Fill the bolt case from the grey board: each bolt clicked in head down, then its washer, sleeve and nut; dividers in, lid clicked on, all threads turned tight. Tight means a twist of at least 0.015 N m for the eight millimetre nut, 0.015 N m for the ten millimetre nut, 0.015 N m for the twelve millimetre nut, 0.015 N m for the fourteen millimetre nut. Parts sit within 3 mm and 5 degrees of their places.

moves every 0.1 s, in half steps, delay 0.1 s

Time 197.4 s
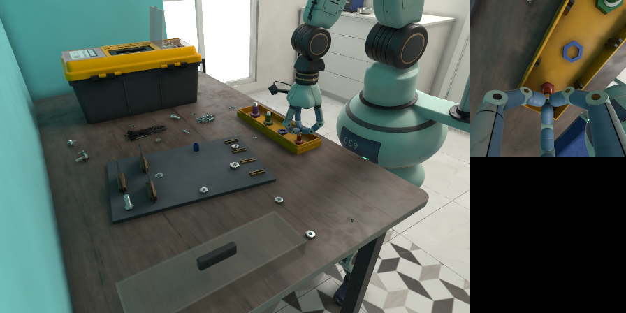C532 R545602446500600500585500553008t500487632i510505632m490505632e581462458

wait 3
R499502499500498500500i496496497m504497497
R499504499500496500500t500502499i498498499m502499499
R499504499500496500500t500499500i501500500m499500500
R499502499500488500500t500497500i503501500m497501500
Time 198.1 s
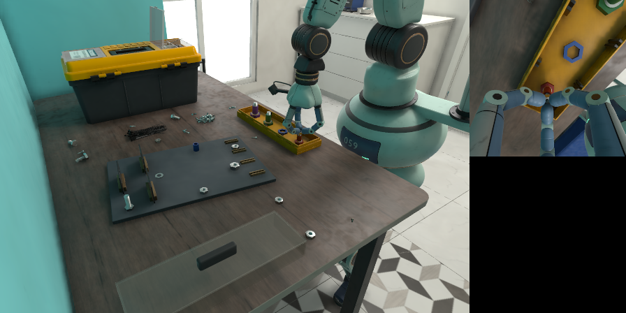C532 R545602445500600500584500555008t500487632i510505632m489505632e581462458

R499502499500450500500t500495500i504502500m496502500
R499502499500412500500t500497500
R500500500500394500500t500498500i503502500m498502500
R500500500500390500500t500499501
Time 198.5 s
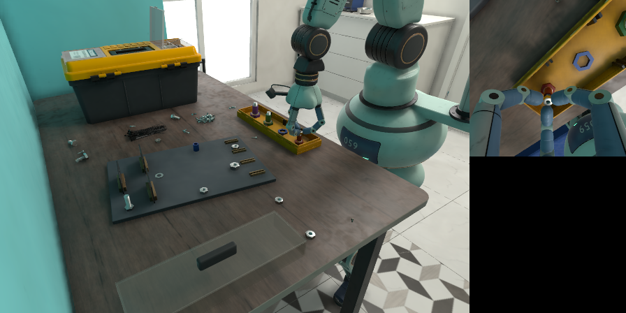C532 R544603445499600500559500581015t500483632i513507632m486506632e581462458

R500500500500390500500m499502501
R500500500500390500500i501501501
R500500500501390499500
R500500500501390499500
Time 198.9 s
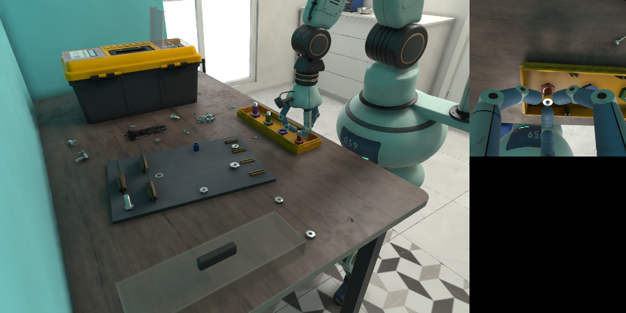C532 R544603445499600500481500598018t500482633i515508632m485508632e581462458

R500500500499390499500
R500500500499390499500
R500500500500390500500
R500500500500390500500
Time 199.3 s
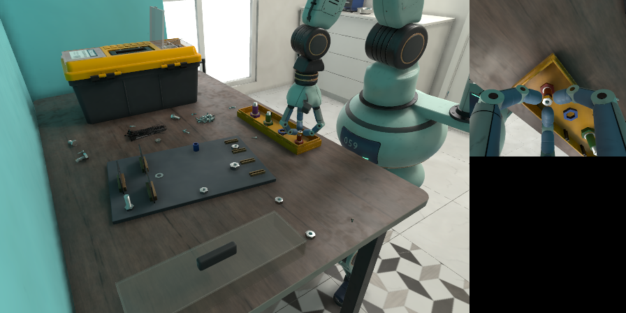C532 R544603445500600500410500543019t500482633i515509633m485509633e581462458

R500500500501390499500
R500500500501388499500
R500500500500390500500
R500500500499390499500
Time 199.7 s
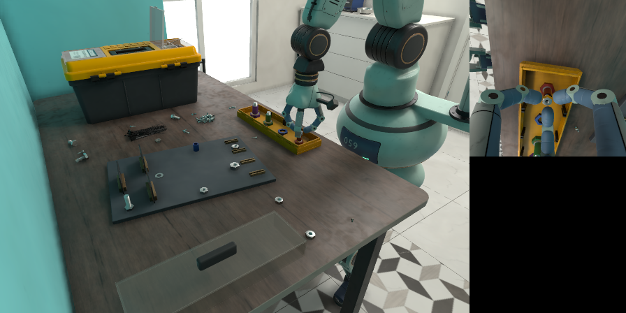C532 R544603445500600501407500463019t500482633i515509633m485509633e581462458

R500500500500390500500
R500500500500390500500
R500500500501390499500
R500500500501390499500
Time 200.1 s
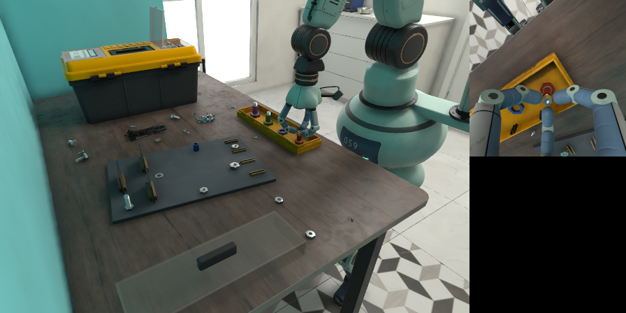C532 R544603445500600500464500407019t500482633i515509633m485509633e580462458

R500500500500388500500
R500500500500390500500
R500500500500390500500
R500500500500390500500
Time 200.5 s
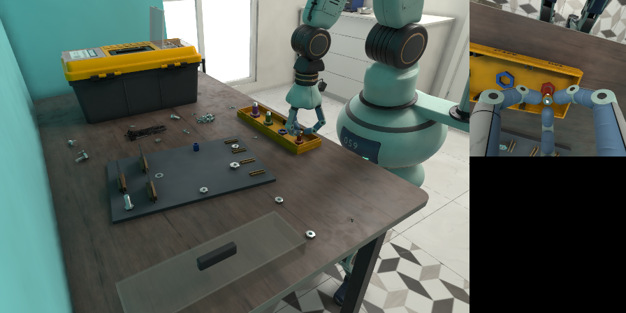C532 R544603445500600501536501407019t500482633i515509633m485509633e581462458

R501500501500390500500
R501500501501390499500
R500500500501390499500
R499500499500396500500
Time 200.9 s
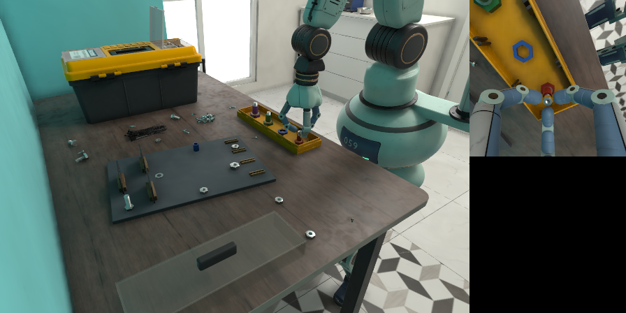C532 R545603445500600501596501473019t500482633i515509633m485509633e581462458

R500500500500436500500
R500500500500478500500
R500500500
hold
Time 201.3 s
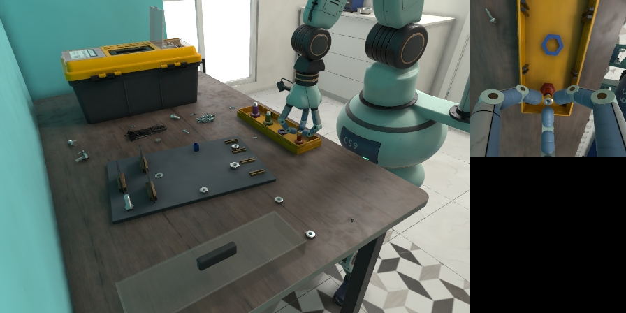C532 R544603445499600501599501512019t500482633i515509633m485509633e581462458

Rt500505500i495498500m504497500
R500500500500502500500
R500500500500504500500t500505500i495497500m505497500
R500500500500504500500t500505500i495497500m505498500
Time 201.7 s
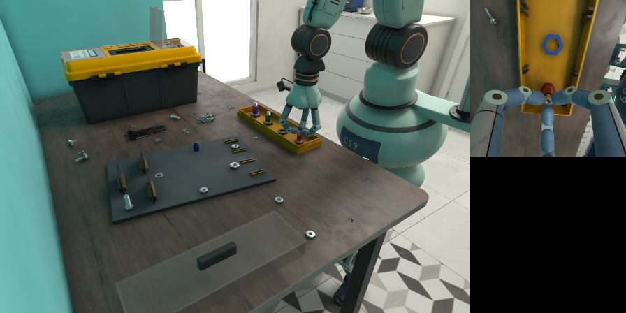C532 R544603445499600501599501511012t500486633i512507633m488507633e581462458

R500500500500512500500t500500499i498499499m502500499
R500502500500548500500t500502498i496497496m504498497
R500502500500588500500t500502497i495497495m505497495
R500502500500606500500
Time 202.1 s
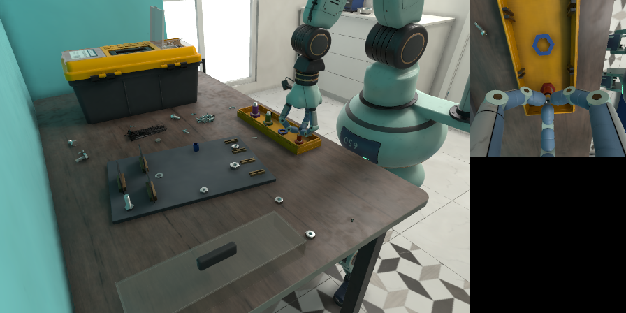C532 R545603445500600501599501485010t500487632i511506633m489506633e581462458

R500502500499608501500m504497497
R500500500499610501500t500503498
R500500500500610500500t500504498i494497496m505497496
R500500500500610500500
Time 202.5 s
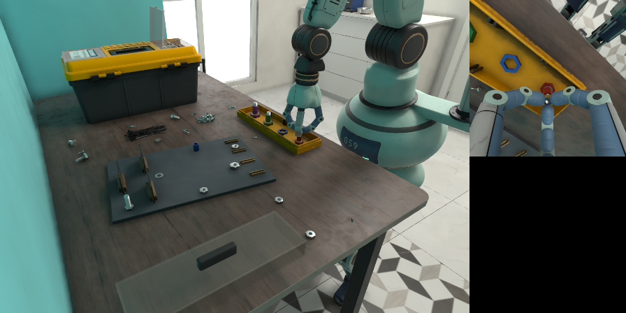C532 R545603445499600500556501417010t500487632i511506633m489506632e581462458

R500500500500610500500t500505497i492497495m507496495
R500502500500610500500
R500502500500610500500
R500500500500610500500
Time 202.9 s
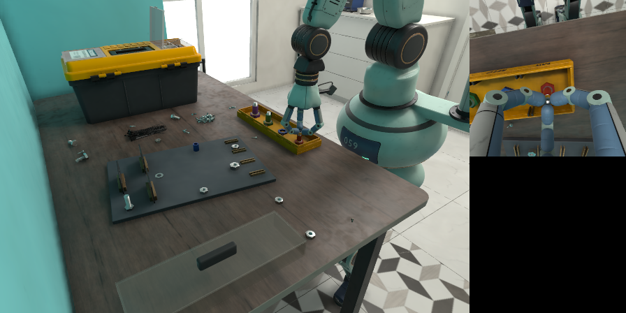C532 R545603445500600500477500403009t500487632i511506632m489506632e581462458

R500500500500610500500
R500502500500610500500
R500502500500610500500
R500502500500610500500
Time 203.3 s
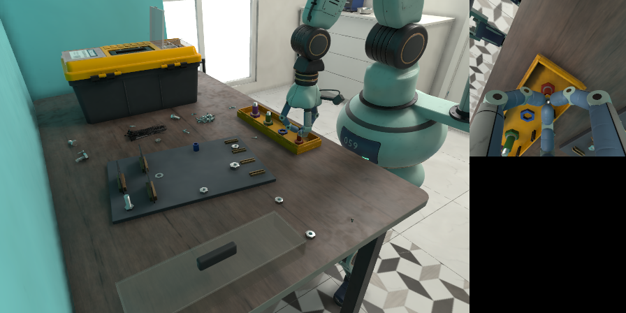C532 R545603445500600501413500451009t500487632i511506632m489506632e580462458

R500502500500612503500
R500500500500612503500
R500500500500610500500
R500502500500608500500
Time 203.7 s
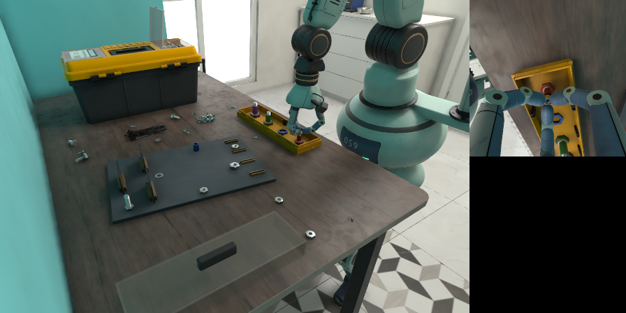C532 R545603445500600501409500541009t500487632i511506633m489506632e580462458

R500502500500608500500
R500500500499610501500
R500500500499612501500
R500502500500610500500
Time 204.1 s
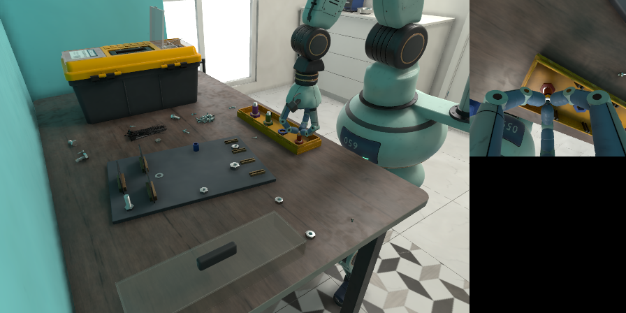C532 R545603445500600500469500595009t500487632i511506633m489506632e581462458

R500502500500608500500
R500502500501608501500
R500502500501610501500
R500502500500610500500
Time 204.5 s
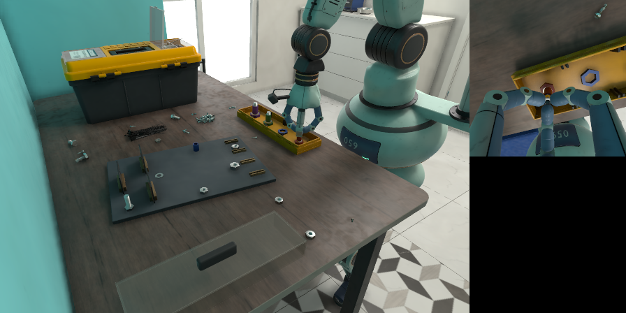C532 R545603445500600501548500588009t500487632i511506632m489506632e580462458

R500502500500602500500
R500502500500564500500
R500500500500524500500
hold
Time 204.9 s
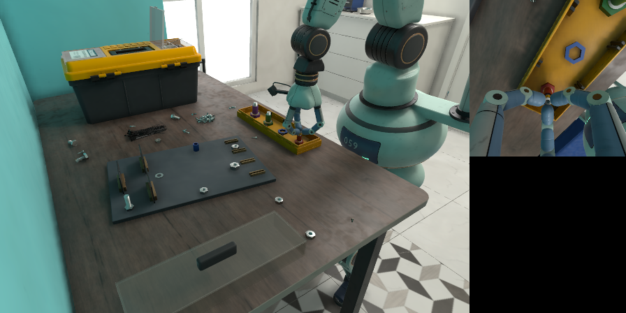C532 R545603445500600500584500555009t500487632i511506633m489506632e580462458

Rt500504498i494497496m506496496
Rt500502499i496498498m503498498
R500502500500498500500t500501499i499499499m501499499
R500502500500496500500t500499500i501501500m499501500
R500502500500494500500t500497500i503502500m497502500
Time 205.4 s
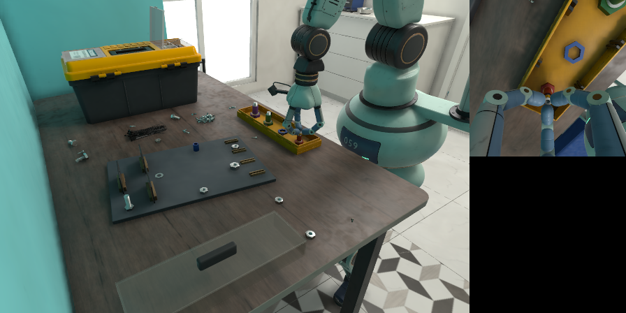C532 R545603445500600500584500555010t500487632i511507632m488506632e580462458

R500502500500488500500t500496500i504502500
R500500500500452500500m497502500
R500500500500412500500
R500500500500392500500
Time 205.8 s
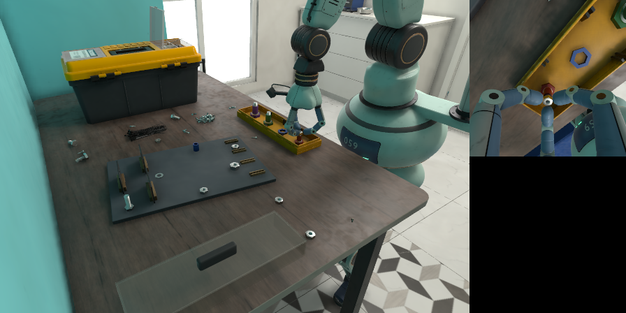C532 R545603445500600500566500575017t500483632i514508632m486508632e580462458

R500500500500390500500
R500500500500390500500
R500500500500390500500
R500500500500390500500
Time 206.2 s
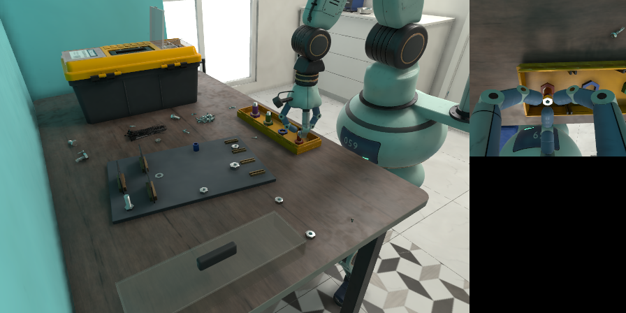C532 R545603445499600500480500598018t500483632i515509632m485508632e580462458

R500500500500390500500
R500500500500390497500
R499500499500390497500
R499500499500390500500
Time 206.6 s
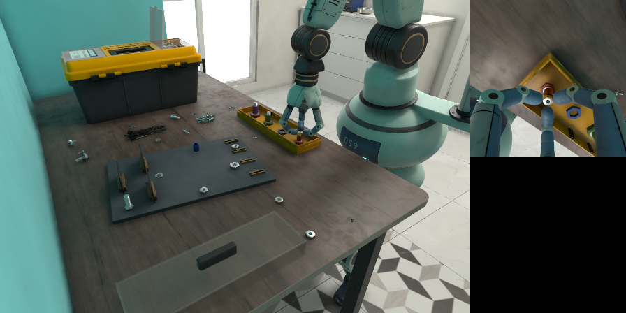C532 R544603445500600500414500552018t500483632i515509632m485508632e580462458

R500500500500390500500
R501500501500390500500
R500500500500388500500
R500500500500388500500
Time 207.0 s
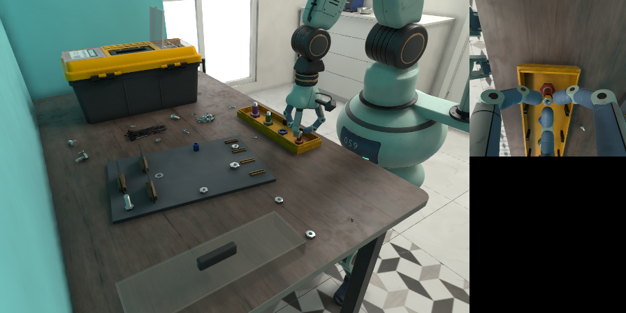C532 R545603445500600500402500482018t500483632i515509632m485508632e580462458

R500500500501390499500
R500500500501392499500
R500500500499390499500
R500500500499390499500
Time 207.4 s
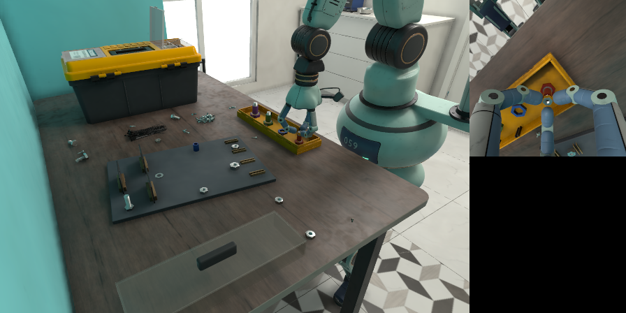C532 R545603445500600500456500410018t500483632i515509632m485508632e580462458

R500500500500390500500
R500500500500392500500
R500500500500390500500
R500500500500390500500
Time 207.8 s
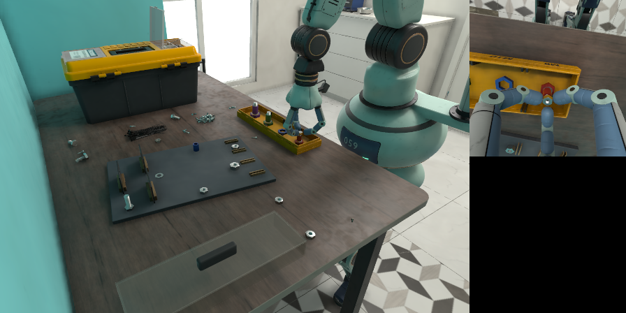C532 R545603445500600500536500407018t500483632i515509632m485508632e580462458

R500500500500388500500
R500500500500390500500
R500500500500390500500
R500500500500390500500
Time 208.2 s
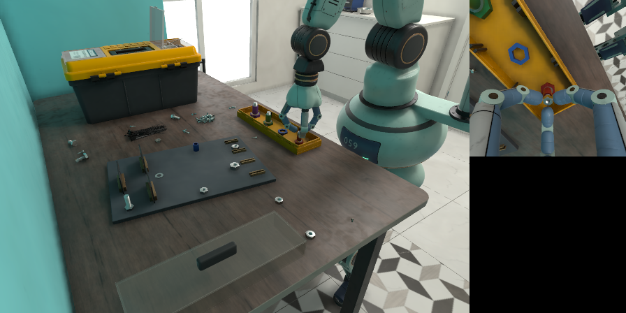C532 R544603445500600500589500454018t500483632i515509632m485508632e580462458

R500500500500398500500
R500500500500436500500
R500500500500476500500
hold
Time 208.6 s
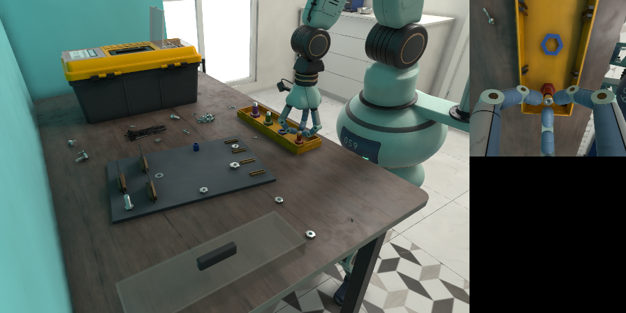C532 R544603445500600500599500512018t500483632i515509632m485508632e580462458

hold
R500500500500502500500t500505500i496498500m504498500
R500500500500504500500
R500500500500506500500i496498500m504498500
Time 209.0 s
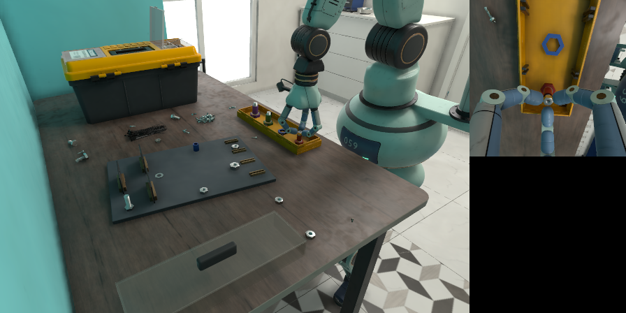C532 R544603445500600500599500511012t500487632i512507633m487507632e580462458

R500500500500512500500t500504501i496497500m504498500
R500500500501548501500t500499501i500499500m504498500
R500502500501588501500t500499500i499500500m501500500
R500502500500608500500t500501498i496498497m502498497
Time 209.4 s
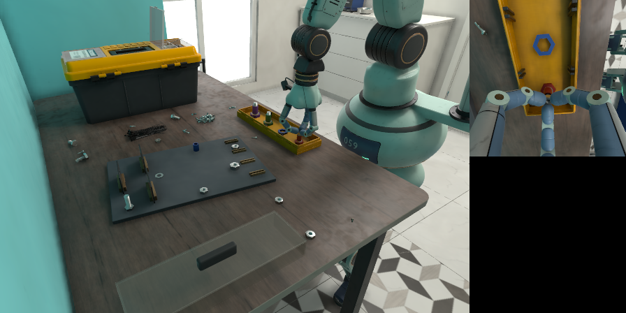C532 R544603445499600501597501475009t500487633i512506633m490506633e580462458

R500502500500610500500t500504497i494497496m504498496
R500502500500612500500m504498497
R500502500500610500500t500503499i496498497
R500502500500610500500
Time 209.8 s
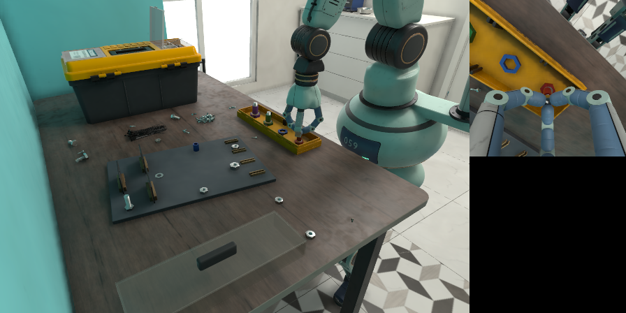C532 R544603445500600501556501417008t500488632i511506632m490506632e580462458

R500502500500610500500
R500502500500610500500
R500502500500610500500
R500502500500612500500
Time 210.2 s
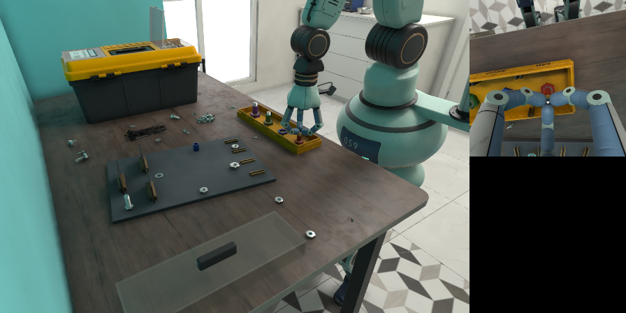C532 R544603445500600500477500403008t500488632i511506632m490506632e580462458

R500502500500612500500
R500502500500612500500
R500502500501610501500
R500502500501610501500
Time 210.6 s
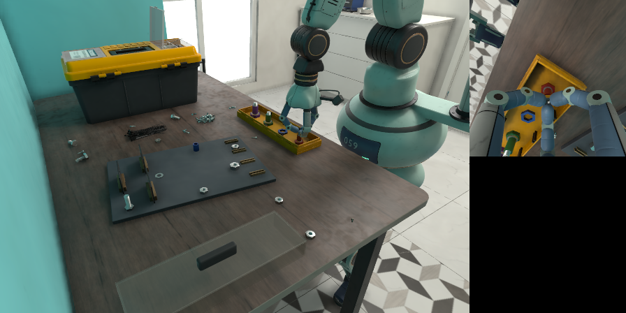C532 R545603445500600500412500452008t500488632i511506632m490506632e580462458

R500502500500610500500
R500502500499610501500
R499502499499610501500
R499502499500610500500
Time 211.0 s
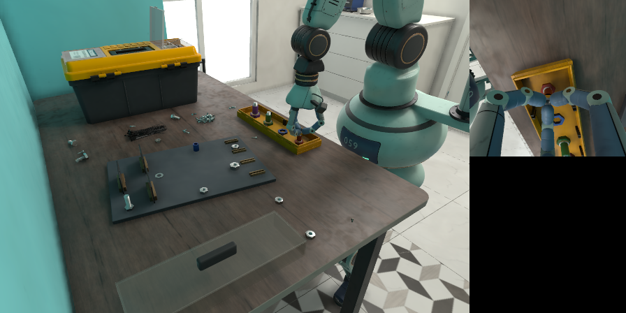C532 R545603445500600500405500532008t500488632i511506632m490506632e580462458

R499502499500612500500
R500502500500610500500
R500502500500610500500
R500502500501610501500
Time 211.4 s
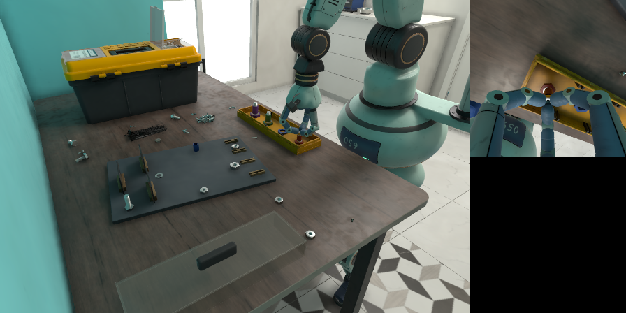C532 R545603445500600500460500592008t500488632i511506632m490506632e580462458

R500502500501610501500
R500502500500612500500
R499502501500612500500m503497498
R500502500500610500500
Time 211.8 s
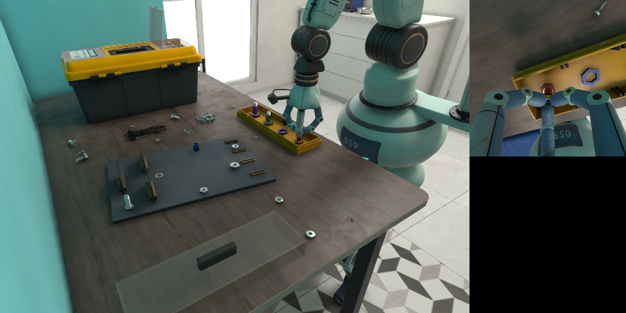C532 R545603445500600500541500591008t500488632i511506632m490506632e580462458

R500502500501602501500
R500502500501564501500
R500502500500524500500t500503498i495497497m504497497
hold
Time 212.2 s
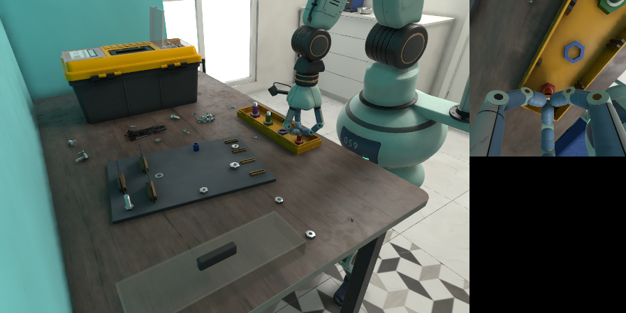C532 R545603445500600500586500552008t500488632i511506632m490506632e580462458

Rt500505497i494496496m505496496
Rt500504498i495497497m504497497
R500502500500496500500t500501499i498499499m502499499
Rt500499500i501501500m499501500
R500502500500494500500t500496500i503502500m497502500
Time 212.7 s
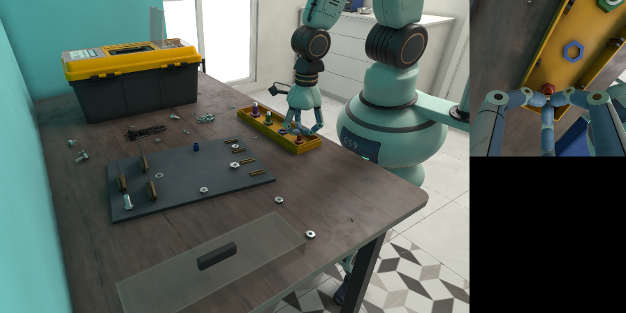C532 R545603445500600500585500553008t500488632i511506632m490506632e580462458

R500502500500486500500t500495500i504502500m496502500
R500500500500450500500
R500500500500412500500
R500500500500392500500t500499501m499501501
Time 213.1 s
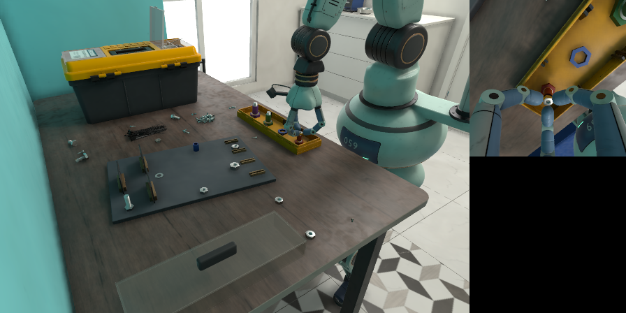C532 R545603445500600500568500573016t500484632i514508632m486508632e580462458

R500500500500390500500m499501501
R500500500500388500500
R500500500500390500500
R500500500499390499500
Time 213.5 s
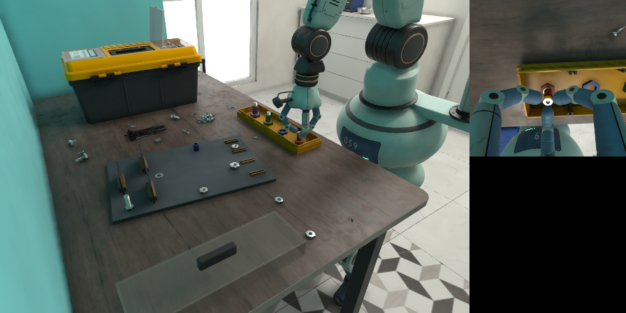C532 R545603445499600500492500600018t500483633i514508632m485508632e580462458

R500500500499390499500
R500500500500390500500i501501501
R500500500500388500500
R500500500500390500500
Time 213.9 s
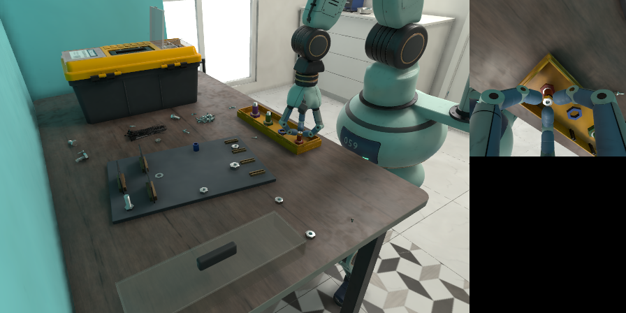C532 R545603445500600500415500553018t500483633i515509633m485508633e580462458

R499500501500388500500
R500500500501388499500
R500500500501388499500
R500500500500390500500
